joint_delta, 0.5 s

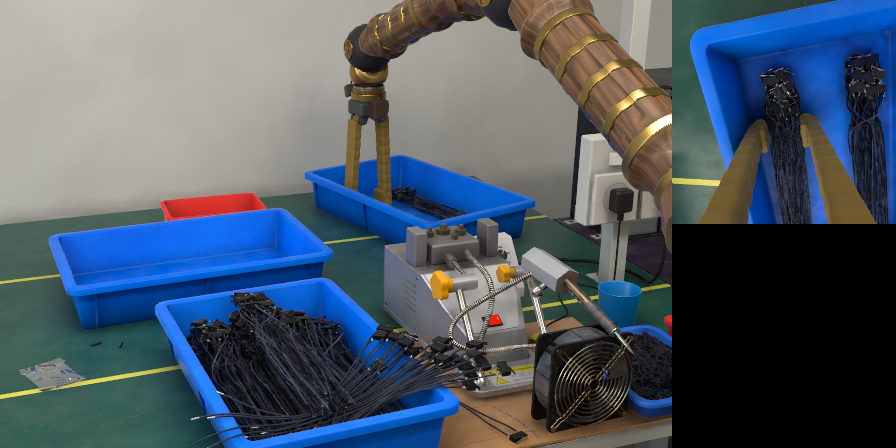R joints -3 58 54 0 68 -9, 1168 53 31, 0 0 -100, 20 -98 0, 49. Camera -637 766 642, 89 -32 -32, -34 -94 0

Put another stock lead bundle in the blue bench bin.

R500503502500495500460
